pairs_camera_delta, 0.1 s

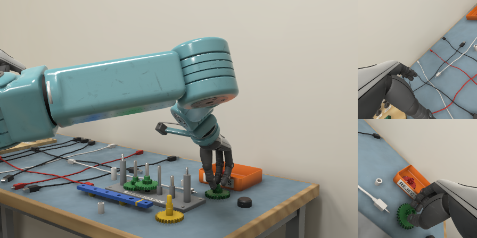R 89 146 1121, 5 97 23, 61 -21 76, 15, tips 15 32 124, 24 63 125, 6 62 125. L -448 -55 1298, 1 98 17, -62 14 -77, 96, tips 15 12 123, 21 -106 124, 4 -106 125. Base. Camera 375, -1 -98 -17

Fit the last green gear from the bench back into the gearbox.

R: position x=+1 y=+4 z=+1 grip=-8 thumb thumb_x=+0 thumb_y=+4 thumb_z=+0 index index_x=+0 index_y=-5 index_z=+0 middle middle_x=+0 middle_y=-5 middle_z=+0 | L: position x=+0 y=+0 z=+0 | base forward=+0 left=+0 turn_left=+0.0
